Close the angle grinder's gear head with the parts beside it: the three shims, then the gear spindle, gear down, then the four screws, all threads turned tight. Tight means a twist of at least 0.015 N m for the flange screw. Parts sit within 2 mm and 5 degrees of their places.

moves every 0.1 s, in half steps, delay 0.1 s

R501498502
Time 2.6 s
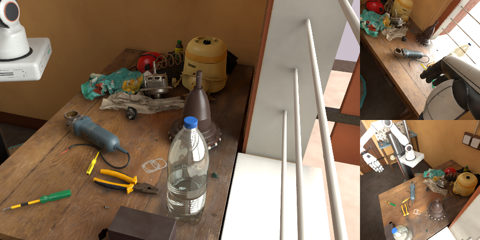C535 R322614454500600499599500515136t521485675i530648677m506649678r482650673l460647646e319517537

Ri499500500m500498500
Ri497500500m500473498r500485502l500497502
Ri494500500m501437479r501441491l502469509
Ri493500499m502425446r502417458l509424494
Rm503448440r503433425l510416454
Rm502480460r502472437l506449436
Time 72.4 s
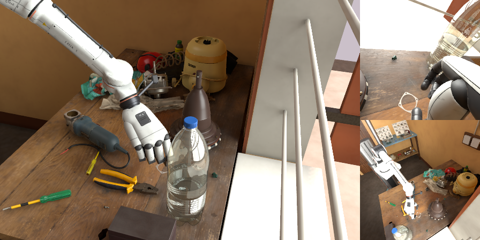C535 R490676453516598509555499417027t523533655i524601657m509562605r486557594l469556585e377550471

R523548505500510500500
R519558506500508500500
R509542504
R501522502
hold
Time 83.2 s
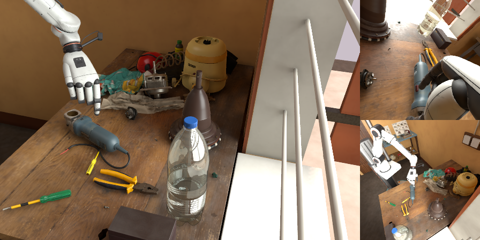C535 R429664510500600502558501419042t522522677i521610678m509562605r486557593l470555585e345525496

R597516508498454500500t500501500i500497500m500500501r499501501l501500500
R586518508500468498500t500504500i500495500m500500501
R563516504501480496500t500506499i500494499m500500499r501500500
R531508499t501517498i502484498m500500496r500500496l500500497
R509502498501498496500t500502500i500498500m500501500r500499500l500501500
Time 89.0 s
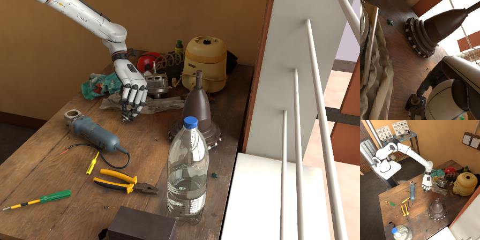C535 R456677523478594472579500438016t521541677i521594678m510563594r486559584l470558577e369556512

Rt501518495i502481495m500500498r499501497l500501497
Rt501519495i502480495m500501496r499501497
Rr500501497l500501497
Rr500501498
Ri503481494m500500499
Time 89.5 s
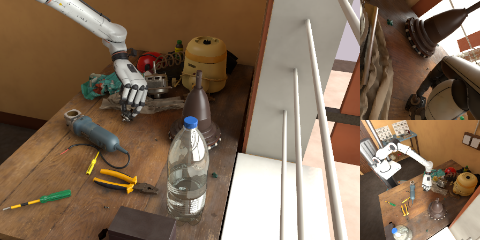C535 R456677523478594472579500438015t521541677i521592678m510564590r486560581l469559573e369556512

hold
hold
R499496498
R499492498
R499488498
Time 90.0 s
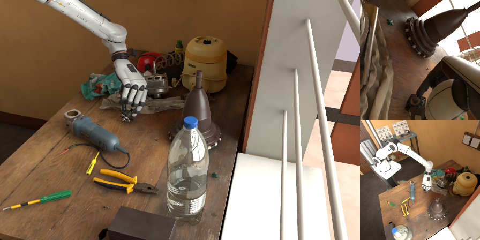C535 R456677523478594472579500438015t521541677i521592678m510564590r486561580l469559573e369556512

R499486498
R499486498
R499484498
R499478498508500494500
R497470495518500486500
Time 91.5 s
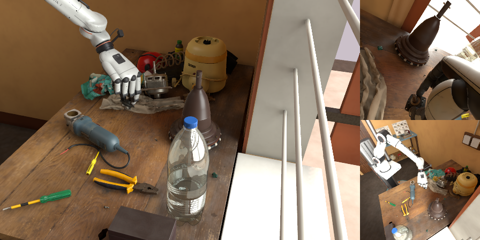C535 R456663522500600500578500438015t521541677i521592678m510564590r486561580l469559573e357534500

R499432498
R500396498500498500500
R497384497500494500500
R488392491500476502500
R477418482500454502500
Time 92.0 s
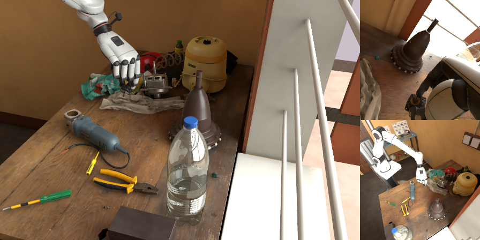C535 R456641522501600500581499442015t521541677i521592678m510564590r486561580l469559572e345524494

R472450477501440502500
R471480477501438502500
R472496479502440500500
R475498484502448500500
R480498487502460500500
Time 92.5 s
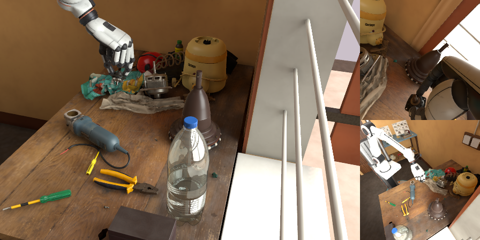C535 R448633517500600499600500492015t521541677i521592678m510564590r486561580l469559572e332515482

R484498488502468500500
R486498489502474500500
R488498489502476500500
R490498491502480500500
R490498491502482500500
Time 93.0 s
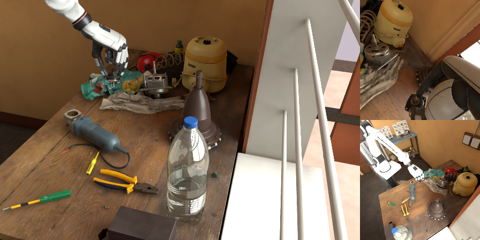C535 R445632515500600499598500520015t521541677i521592678m510564590r486561580l469559572e329514479

R489498493502482500500
R489498493502480500500
R490498491502480500500
R490498491502480500500
R486498489503478503500
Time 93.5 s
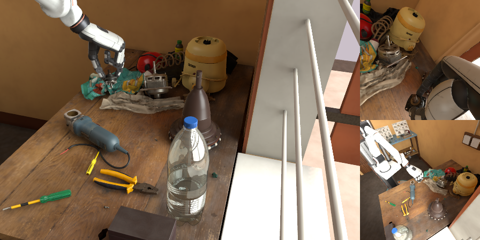C535 R443632513500600500593500538015t521541677i521592678m510564590r486561580l469559572e329514477

R484498488505476503500
R483496486507474504500
R477498482509472506500
R473498475515470514500
R466500468524468520500
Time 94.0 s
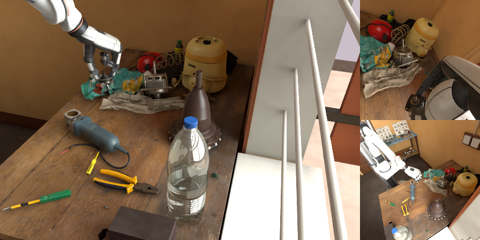C535 R438632510496600505581500559015t521541677i521592678m510564590r486561580l469559572e331514473

R463500463531472528500t502520495r500501499
R460502460533478534500
R457510457536482541500
R457526457537486545500
R463558465530490540500
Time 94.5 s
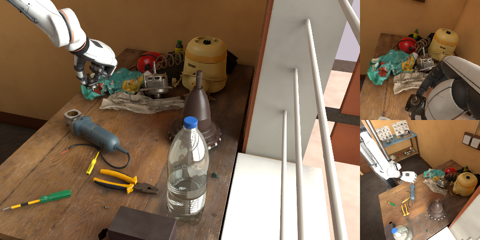C535 R426633501466590529565500576015t521541677i521592678m510564590r486561579l469559572e348522464

R473588475520492529500
R482588488510494517500
R491566496
R496532499
R498508500
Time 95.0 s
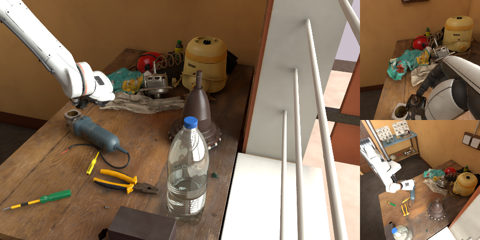C535 R421652497449577538561500579015t521541677i521592678m510564590r486561579l469559572e363535458

hold
hold
hold
hold
R498498501
hold
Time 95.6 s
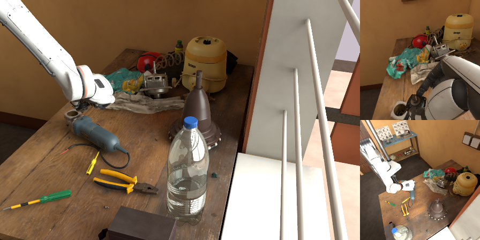C535 R421653497450578538561501579015t521541677i521592678m510564590r486561579l469559572e363535459

hold
hold
R476502515
R453510532501498502500
R441522540503498505500
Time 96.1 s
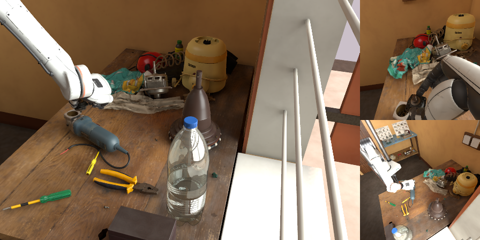C535 R416654501449577538560501580015t521541677i521592678m510564590r486561579l469559572e362533460

R447532535503498505500
R466536521503498503500
R488532507
R496520499
R499504498
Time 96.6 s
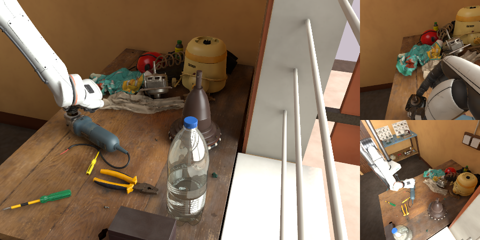C535 R408662506446575539559501581015t521541677i521592678m510564590r486561579l469559572e365536461

Rt504520494i503482495
hold
hold
R498500500
R498502500
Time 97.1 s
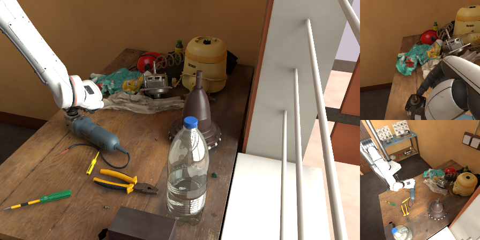C535 R408663506447575539559501580015t522541677i521592678m510564590r486561579l469559572e365536461

R498504500
R500504500
R498504500
R498502500
R496500499
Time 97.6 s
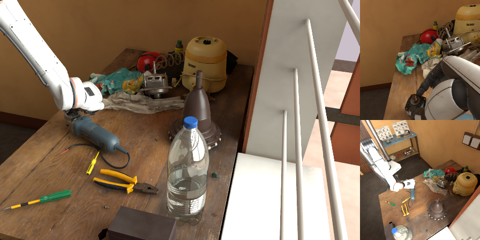C535 R408664506447575539559501581015t522541677i521592678m510564590r486561579l469559572e366537461

R497498497
R497498495t502519495
R497498495
hold
hold
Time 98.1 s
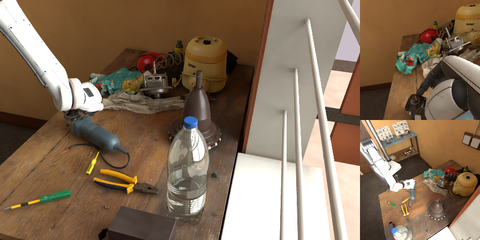C535 R408664505447575539559501580015t522541677i521592678m510564590r486561579l469559572e365536461

hold
R500498502
R500500502
R500502502
R498502500
R498502500
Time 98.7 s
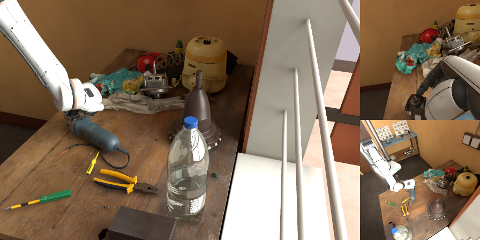C535 R408665506447575539559501580015t522541677i521592678m510564590r486561579l469559572e366537461

R498504500
R498498500
Rt500519494
hold
hold
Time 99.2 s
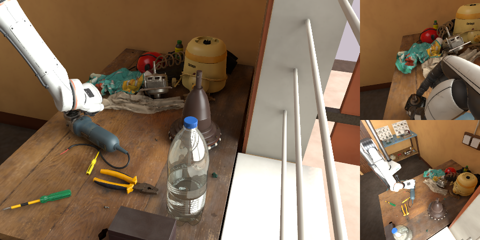C535 R408665506447575539559501580015t522541676i521592678m510564590r486561579l469559572e366537461

hold
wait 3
R498500500
hold
R498502500
hold
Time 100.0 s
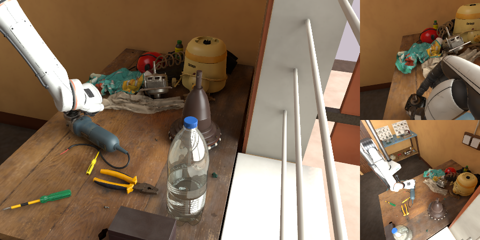C535 R408665506447575539559501580015t522542676i521592678m510564590r486561579l469559572e366537461

hold
hold
R496498499
R496496499t499519495i503481494
R498498501
R500496500
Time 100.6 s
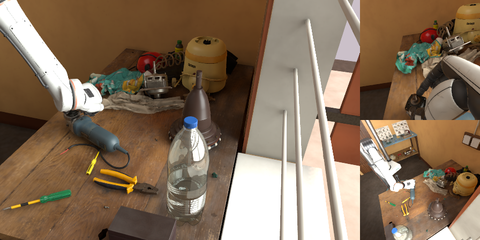C535 R408665506447575539559501580015t521541676i522592678m510564590r486561579l469559572e366537461

R502496499
hold
R498500500
R498502500t503519495
R498502500
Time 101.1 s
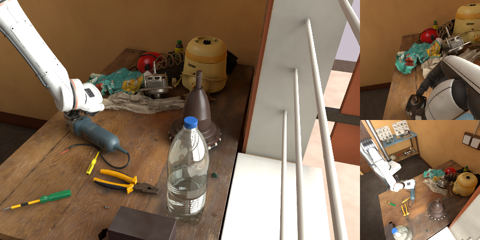C535 R409665506447575539559501580015t520541676i522592678m510564590r486561579l469559572e366537461

R498502500
hold
R495498497
R493498496
R494498499
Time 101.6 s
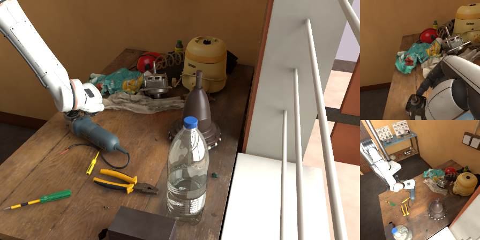C535 R408665505447575539559501580015t521541676i522592678m510564590r486561579l469559572e366537461

R496494501
R498496501
R498500501
R498502500
R498502500
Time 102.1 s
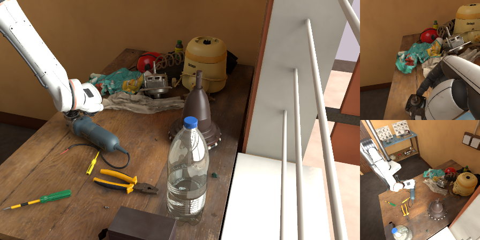C535 R408665505447575539559501580015t520541676i522592678m510564590r486561579l469559572e366537461

R498502500
R499502498
R497502497
R496502499
R496504499
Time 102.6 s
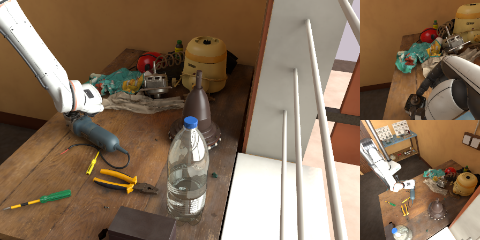C535 R408666505447575539559501580015t521541676i522592678m510564590r486561579l469559572e366537461

Rt503519495
hold
R496502501500500502500
hold
hold
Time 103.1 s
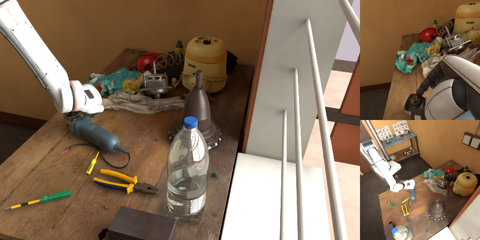C535 R408666505446575539559501580015t522541676i522592678m510564590r486561579l469559572e367538461

R498498500
R496496501
R496498501
R500498500
R502496499
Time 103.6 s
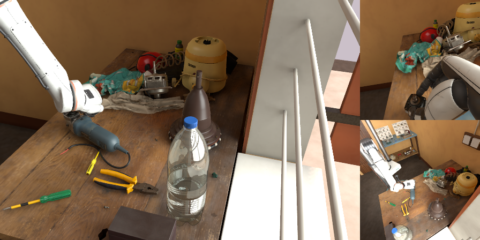C535 R408666505446575539559501580015t522541676i522592678m510564590r486561579l469559572e367538461

R502498499
R500500498
hold
R498502500
R500502500
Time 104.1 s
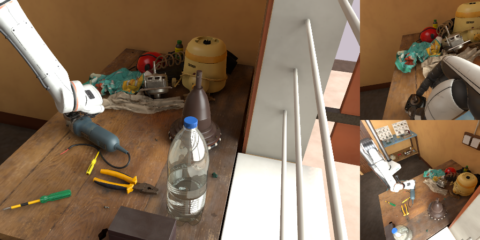C535 R408666505446575539559501580015t522541676i522592678m510564590r486561579l469559572e367538461

R500502500
R500502500
R498502500
R499502498502500500500t500520495
R499504498
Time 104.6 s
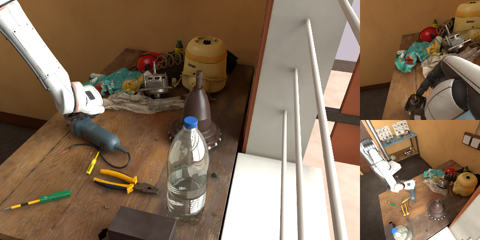C535 R408667505446574539559501580015t523541677i522592678m510564590r486561579l469559572e368539460

hold
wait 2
R496502499500498500500
R498498500500500500500
hold
hold
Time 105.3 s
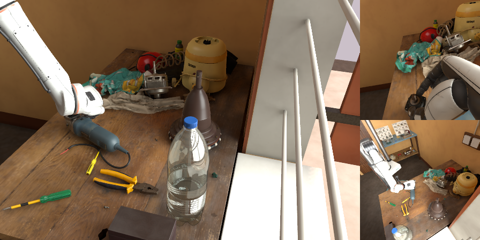C535 R409667505445574540560501580015t522541677i522592678m510564590r486561579l469559572e368539460

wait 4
R498500500
R498502500
hold
hold
hold
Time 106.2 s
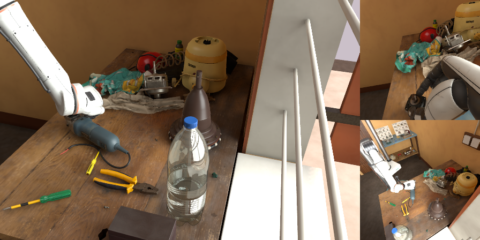C535 R409667505445574540560501580015t522541677i522592678m510564590r486561579l469559572e368539460

hold
hold
hold
R498498500
hold
hold
hold
R498498500
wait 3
Rt500518495i502484495
Rt500508498i501493498
Rt500499500i501500500
Ri500501500
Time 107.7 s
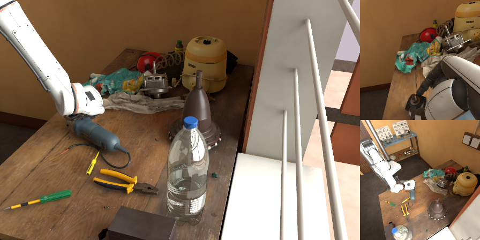C535 R408667505445574540560501580017t522540677i522593678m510564590r486561579l469559572e368539460

Rt500498500i500501500
Rt500498500i500502500
Rt500496500i500503500
Rt500491500i500509500m500499507r500497504l501498505
Ri500507500m499498510r500496506l500498504
Rm499498510r500499507l501498508
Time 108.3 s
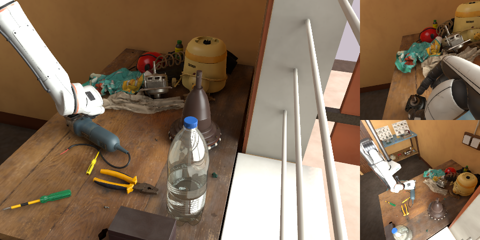C535 R409667505445574540560501580028t521532677i522600678m510563594r486559582l469558575e368539460

Rt500499500m499500508r500499504
Rm500500503r500500503l500500504
Rm500500503r500500503l500500502
Ri499500500m500500502r500500503l500500502
Rm500501502r500500503l501500502
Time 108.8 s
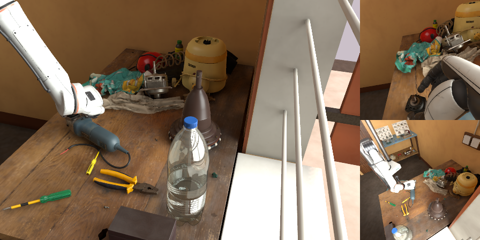C535 R409667505445574540560501580031t521530677i522603678m509561604r486558589l469556582e368539460

Rr500500503
Rl501499501
Rm500500501r500499502
R498484500
R500464500
R512448491
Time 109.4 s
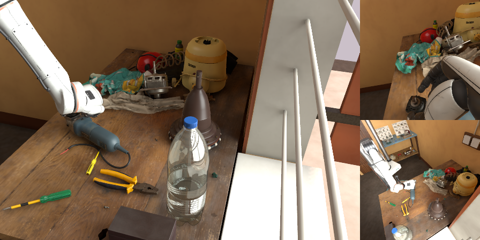C535 R409663505446574540560501580031t521530677i521603678m509562605r486557594l470555584e366537461

R528444478
R538456470
R538476468
R528490478
R511496490
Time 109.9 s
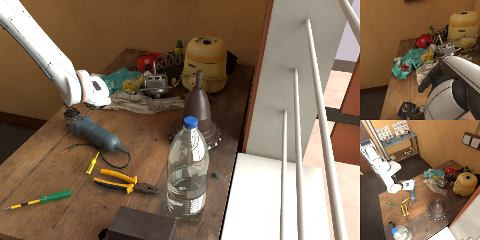C535 R418654498446574540560501580031t521530677i521603678m509562605r486557594l470555584e365536458

hold
hold
hold
Rt500498500i500504501
Rt500486502i500515502
Rt500474502i499532501
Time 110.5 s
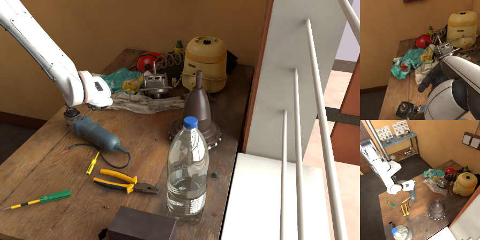C535 R418654498445574540560501580039t521525678i521610679m509562605r486557594l470555584e365537458

Rt500464499i500533499
Rt501473498i501526496
Rt500482497i501513497
Rt500492498
hold
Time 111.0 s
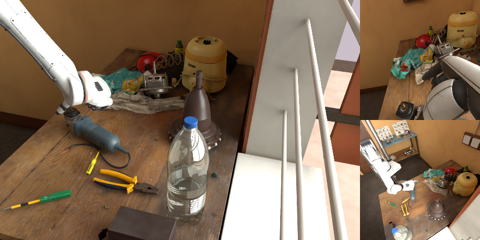C535 R418654498445574540560501580097t521486676i521647677m509562606r486557594l470555584e365537458

hold
R498468500t500503501i500498501
R500434500499500498500t500508501i500493501
R513404499494506492500t500513501i500488501
R526396496487510485500t500513500i500488500
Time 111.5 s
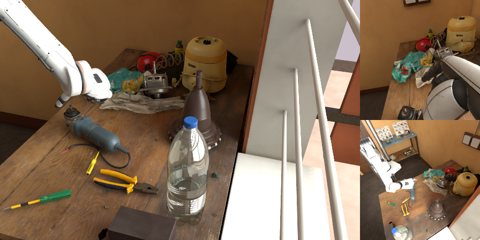C535 R419642498448576539561501579085t521493677i522638678m509562606r486557594l470555584e358530460

R545422494476518472500t500511500i500489500
R563460494467524464500t500512500i500489500
R569484495463526463500t500514500i500488500
R567494493461528464500t500512500i500489500
R563496494463532467500t500510500i500488495
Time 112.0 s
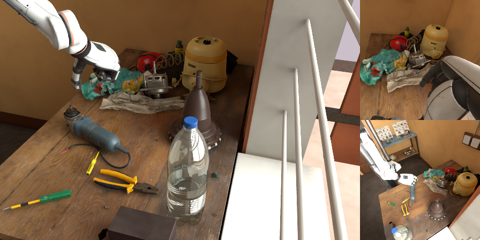C535 R437631496481596521577502563055t521514677i522618678m509562606r486557594l470555584e340518467

R559498495465534473500t500509495i500488487
R552498496472536479500t500510488i501488480
R542498495481534485500t501509485i502490485
R532498495488530491500t500503491i502490493
R525498498491528494500t501505489i501490498
